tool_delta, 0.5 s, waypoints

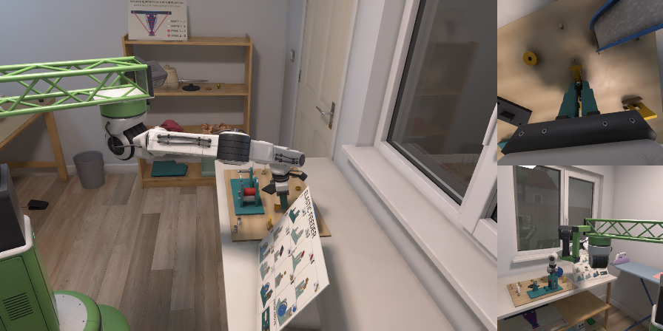R 173 810 1183, 17 99 -1, -3 0 -100, 12. Base. Camera 1659, 2 47 88, 100 -3 0

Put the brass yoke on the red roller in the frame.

R510498396500501500495 B500500500
